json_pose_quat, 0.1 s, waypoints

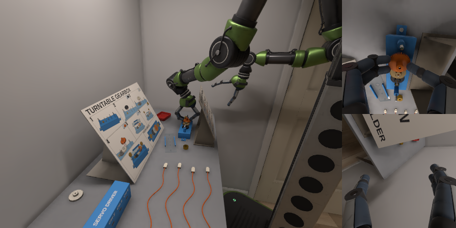R 357 -147 181, 68 19 -71, 68 18 71, 126, tips 0 -75 146, 12 74 147, -12 74 147. L 450 75 54, 0 0 -100, -87 -49 0, 30, tips 0 23 129, 12 -24 131, -12 -23 131. Base. Camera -22 749 443, 61 -69 -39, -75 -66 1
{"right": {"position": [0.357, -0.147, 0.181], "rotation": [0.231, 0.563, 0.733, 0.304], "gripper": 0.126, "thumb": [0.000, -0.075, 0.146], "index": [0.012, 0.074, 0.147], "middle": [-0.012, 0.074, 0.147]}, "left": {"position": [0.450, 0.075, 0.054], "rotation": [0.001, 0.864, -0.504, -0.001], "gripper": 0.030, "thumb": [0.000, 0.023, 0.129], "index": [0.012, -0.024, 0.131], "middle": [-0.012, -0.023, 0.131]}, "base": [0.000, 0.000, 0.000]}

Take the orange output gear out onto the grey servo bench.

{"right": {"position": [0.357, -0.146, 0.181], "rotation": [0.233, 0.566, 0.730, 0.304]}, "left": {"position": [0.450, 0.075, 0.060], "gripper": 0.015, "thumb": [0.000, 0.014, 0.125], "index": [0.012, -0.015, 0.128], "middle": [-0.012, -0.015, 0.128]}}
